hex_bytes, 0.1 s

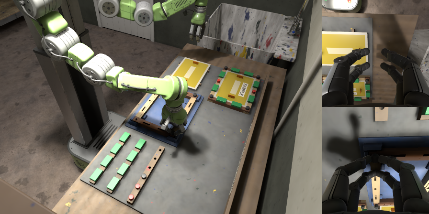R 59 754 598, 6 99 12, -89 0 45, 11, tips 19 -14 145, 18 13 144, -18 6 145, -18 -4 145. L 201 661 1167, 0 100 0, 45 0 89, 24, tips 18 20 146, 18 -20 147, -18 -20 147, -18 20 147. Base. Camera 813, 0 72 69, 100 0 0

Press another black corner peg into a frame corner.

800800800800800800E688007F47FE8008117FF8008107FA8007F37FA800800800800800800CEE800800800800800800800800800800800800800800800
